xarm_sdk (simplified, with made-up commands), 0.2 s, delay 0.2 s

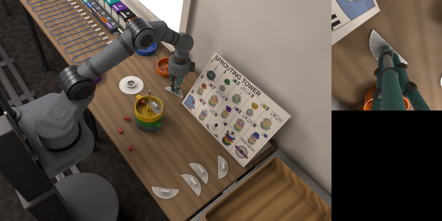R 653 44 23, 0 0 -100, -95 -32 0, 14. Base. Camera -21 -618 1092, 41 44 -80, 79 -61 8
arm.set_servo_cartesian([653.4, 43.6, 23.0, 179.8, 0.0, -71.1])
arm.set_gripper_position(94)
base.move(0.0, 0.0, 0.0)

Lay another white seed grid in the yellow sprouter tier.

arm.set_servo_cartesian([652.0, 43.6, 52.6, 180.0, 0.0, -70.2])
arm.set_gripper_position(61)
